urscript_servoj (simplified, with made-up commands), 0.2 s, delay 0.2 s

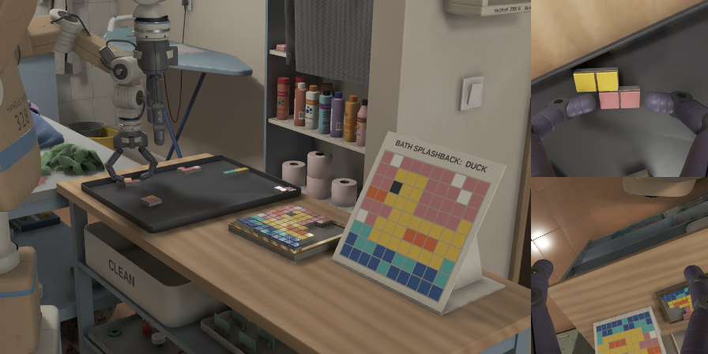R joints 155 29 -126 107 -77 51 66, 336 -268 358, 0 0 -100, 0 100 0, 126, tips 0 -74 146, 0 74 147. L joints 97 66 -123 100 -62 -2 -54, 327 463 14, 0 0 -100, 100 6 0, 43, tips 0 30 130, 0 -29 130. Torso joints 521. Base. Camera 234 -1540 688, 21 92 -32, 97 -22 1
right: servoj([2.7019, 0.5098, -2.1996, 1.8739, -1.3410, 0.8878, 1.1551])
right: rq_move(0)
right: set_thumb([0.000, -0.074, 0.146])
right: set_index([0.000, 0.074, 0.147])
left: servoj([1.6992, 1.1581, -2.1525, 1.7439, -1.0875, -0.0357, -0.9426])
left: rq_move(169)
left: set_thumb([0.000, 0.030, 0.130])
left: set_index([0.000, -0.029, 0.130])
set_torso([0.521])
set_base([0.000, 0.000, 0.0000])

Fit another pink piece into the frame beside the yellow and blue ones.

left: servoj([1.6887, 1.1554, -2.1537, 1.7386, -1.0769, -0.0390, -0.9449])
left: rq_move(193)
left: set_thumb([0.000, 0.026, 0.130])
left: set_index([0.000, -0.022, 0.130])
set_base([0.000, 0.000, 0.0001])
